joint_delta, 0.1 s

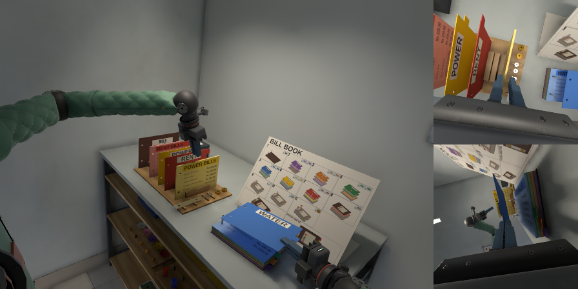R joints 65 61 -84 108 -4 31 -18, 739 -161 90, 20 98 -6, -1 -6 -100, 1. L joints 85 57 -77 115 -104 89 53, 767 283 196, 32 -1 -95, -5 -100 -1, 14. Torso joints 568. Base. Camera 139 -436 605, 67 65 -36, 72 -68 10

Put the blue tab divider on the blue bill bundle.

R498491501503499489500499 L495500500497499495499500 B500500500
